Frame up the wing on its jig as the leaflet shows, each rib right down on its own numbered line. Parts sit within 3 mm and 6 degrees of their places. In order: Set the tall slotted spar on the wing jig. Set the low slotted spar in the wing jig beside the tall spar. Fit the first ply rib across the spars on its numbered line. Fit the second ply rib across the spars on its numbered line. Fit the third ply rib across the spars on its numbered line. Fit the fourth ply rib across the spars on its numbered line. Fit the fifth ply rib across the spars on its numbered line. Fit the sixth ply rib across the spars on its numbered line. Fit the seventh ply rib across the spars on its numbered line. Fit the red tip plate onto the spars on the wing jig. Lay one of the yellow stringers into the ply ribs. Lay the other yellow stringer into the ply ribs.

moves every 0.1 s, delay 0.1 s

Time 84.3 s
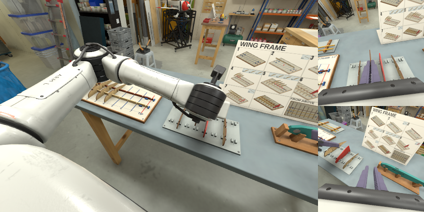C543 R602564296500567574600500500020e628543180 L540581342529567568592500461003e455534330 E528543

L454496526e441499501
L453500525e440501496
L453501525e442501490
L453501526
L452500525
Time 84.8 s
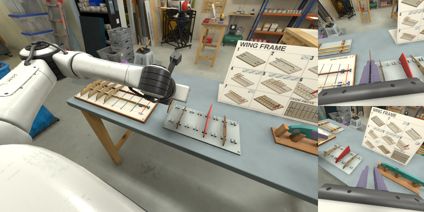C543 R602565296501567574600500500020e628543180 L517580354529567568592500461003e425533328 E528543

L452499524
L452500523
L452500523e452500468
L451500523
L450500522
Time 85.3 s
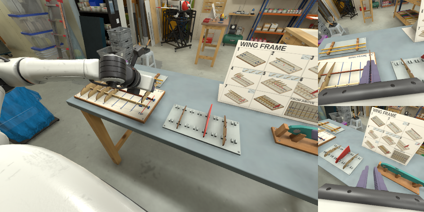C543 R602564296500567574600500500020e628543180 L487580368529567568592500461003e395535313 E528543

L450501521
L451500521
L451500520
L453502519
L465511515
